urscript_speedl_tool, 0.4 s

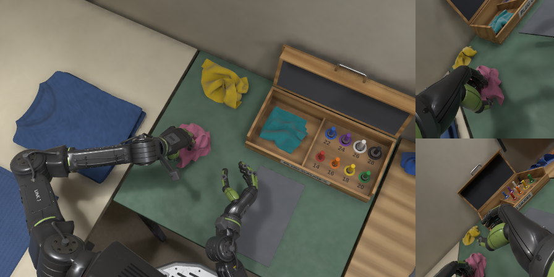R 13 1371 415, -31 18 93, 95 -1 32, 31, tips 15 24 124, 21 70 125, 4 70 126, -13 70 121, -28 73 109. L -143 1487 507, -1 100 0, -72 -1 -70, 39, tips 15 -20 124, 21 -73 125, 4 -74 125, -13 -74 122, -28 -76 110. Base. Camera 2371, -4 94 35, 100 4 0

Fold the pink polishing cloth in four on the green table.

speedl(in_tool([0.000, 0.000, 0.000, 0.00, 0.00, 0.00]), a=5) # right
rq_move(172) # right
set_thumb([0.000, 0.000, 0.000]) # right
set_index([0.000, 0.000, 0.000]) # right
set_middle([0.000, 0.000, 0.000]) # right
set_ring([0.000, 0.000, 0.000]) # right
set_little([0.000, 0.000, 0.000]) # right
speedl(in_tool([0.000, 0.001, 0.036, 0.00, 0.00, 0.00]), a=5) # left
rq_move(153) # left
set_thumb([0.000, 0.000, 0.000]) # left
set_index([0.000, 0.000, 0.000]) # left
set_middle([0.000, 0.000, 0.000]) # left
set_ring([0.000, 0.000, 0.000]) # left
set_little([0.000, 0.000, 0.000]) # left
set_base([0.000, 0.000, 0.000])
